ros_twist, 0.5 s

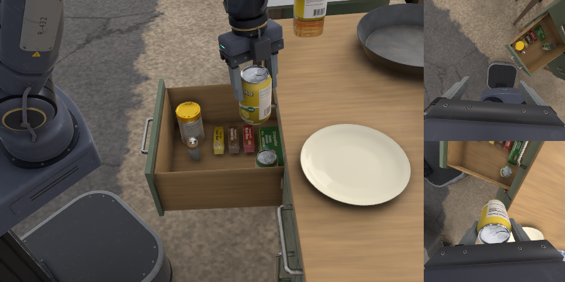R 411 -443 971, -6 -16 -99, 95 -33 -1, 66. L 401 157 1176, 0 0 -100, 0 -100 0, 110. Camera -53 -856 1486, 43 53 -73, 71 -70 -9

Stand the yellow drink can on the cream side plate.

right_twist: {linear: {x: 0.033, y: -0.223, z: 0.044}, angular: {x: 0.00, y: 0.00, z: 0.07}}
right_gripper: {position: 0.058}
left_twist: {linear: {x: 0.000, y: 0.000, z: 0.000}, angular: {x: 0.00, y: 0.00, z: 0.00}}
left_gripper: {position: 0.110}
